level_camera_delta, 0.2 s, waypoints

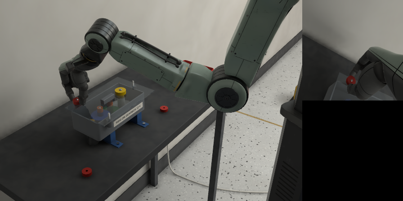R -227 595 969, -1 100 0, -70 0 71, 9, tips 13 36 148, 21 75 150, 8 53 77, -13 50 69. Camera 1528, 0 53 85, 100 0 0

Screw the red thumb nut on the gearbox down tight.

R501499500500537499491t513527492i504475490m500501498r500501499
